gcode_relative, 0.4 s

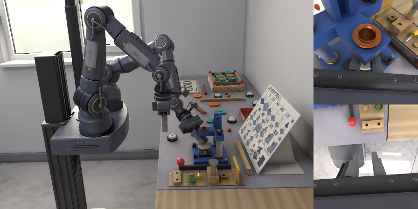R 370 -285 226, 0 0 -100, 0 -100 0, 24. L 539 -120 79, 55 -56 -61, -71 -70 0, 17. Base. Camera 406 -1514 772, -5 94 -34, 100 3 -5

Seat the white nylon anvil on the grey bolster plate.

T2 G91 G1 X0.7 Y1.9 Z-8.7 A0.3 B0.4 C0.0 S0.1
